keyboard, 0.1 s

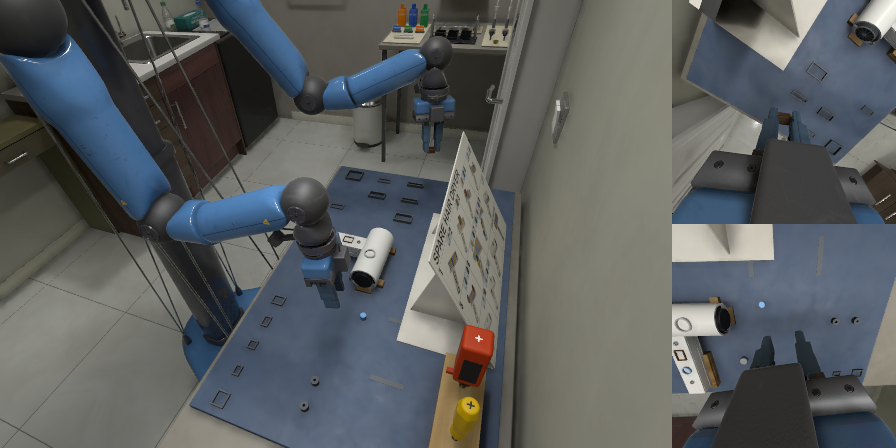R -49 584 437, 13 99 -7, -21 -4 -98, 32. L 211 529 859, 1 99 -17, -100 1 -3, 19. Base. Camera 1566, -5 68 74, 100 8 0

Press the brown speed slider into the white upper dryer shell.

R> d14 f18 w7 i1 q1 j1 L> a24 f8 s9 e2 x10
